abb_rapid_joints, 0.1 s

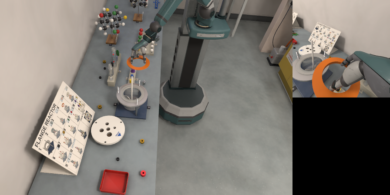R joints 54 34 102 -1 38, 469 -501 238, 43 3 -90, 13 -99 3, 46, tips 16 6 127, 16 92 127, 6 44 74. Torso joints 700. Base. Camera 1614 -550 1173, -66 7 -74, 4 100 5
MoveAbsJ [53.6,33.8,102.2,-1.2,37.5], vmax, fine, tool0;
g_MoveTo 46.4;
Set_thumb [16.3,6.3,127.2];
Set_index [15.9,91.8,127.3];
Set_middle [6.5,43.7,74.2];
Set_torso [700.3];
Set_base [0.0,0.0,0.0];

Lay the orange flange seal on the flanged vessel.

MoveAbsJ [51.1,35.7,92.5,6.2,37.7], vmax, fine, tool0;
g_MoveTo 96.0;
Set_thumb [15.5,-38.0,109.1];
Set_index [15.9,133.1,107.3];
Set_middle [6.5,43.7,74.3];
